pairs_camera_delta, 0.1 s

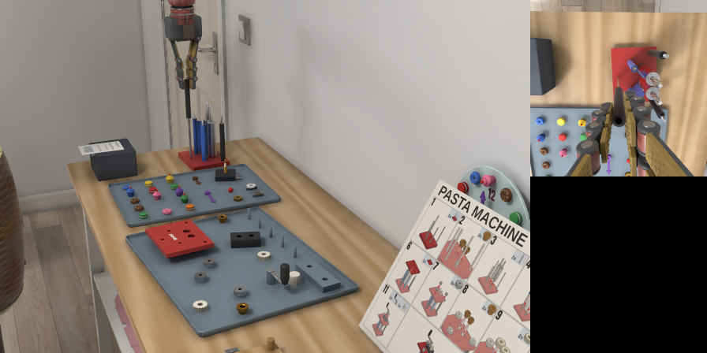R -217 -263 2020, 2 93 37, 91 -17 38, 13. Base. Camera 745, -1 -93 -37

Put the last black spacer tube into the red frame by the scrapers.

position x=+0 y=+5 z=+2 grip=-4 | base forward=+0 left=+0 turn_left=+0.0
